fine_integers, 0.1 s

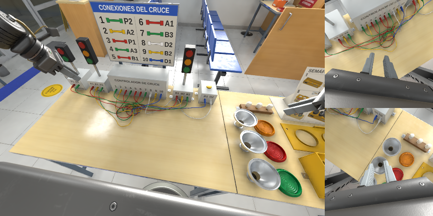R 440 -373 298, 30 30 -91, 71 -71 0, 26. L 477 432 307, 32 -28 -91, -66 -75 0, 25. Base. Camera 124 13 614, 62 10 -78, 16 -99 0
44027,-37339,29763,-26935,-11206,-5960,2593,47659,43219,30670,27405,-10315,6059,2529,0,0,0

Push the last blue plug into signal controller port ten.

44075,-37387,29730,-26942,-11204,-5955,2593,46560,45857,32210,27030,-11020,5976,2529,4,-1,1
